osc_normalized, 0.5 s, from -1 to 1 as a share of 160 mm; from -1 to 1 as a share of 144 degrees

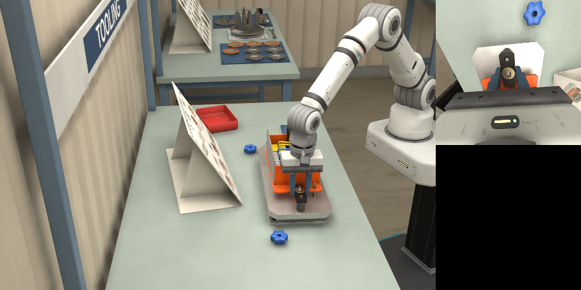R 624 205 94, 1 0 -100, 93 -36 1, 30. Camera 1286 1265 905, -32 -82 -47, -92 38 -3

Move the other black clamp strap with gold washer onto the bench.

[0.001, -0.005, 0.081, 0.000, 0.000, 0.000, 1.00]
